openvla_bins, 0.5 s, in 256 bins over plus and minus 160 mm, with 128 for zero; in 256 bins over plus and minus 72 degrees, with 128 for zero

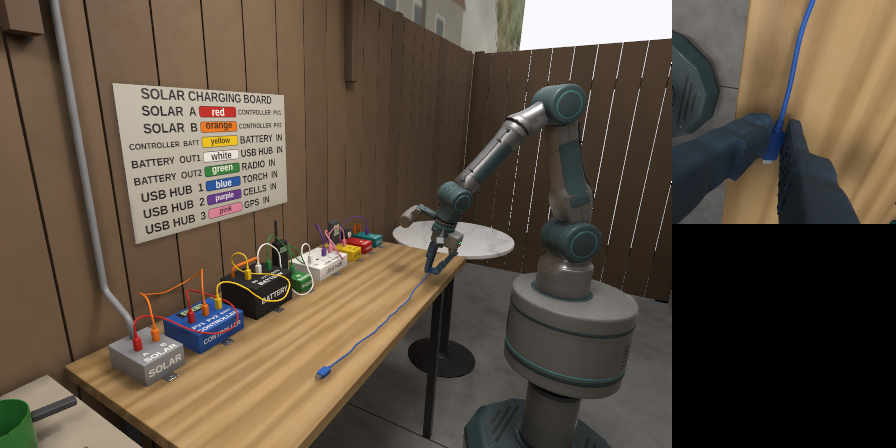R 298 142 1220, -18 88 44, -78 -40 49, 12. Base. Camera 513, 0 -96 -27

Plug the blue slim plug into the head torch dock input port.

120 102 137 113 140 155 0 128 128 128
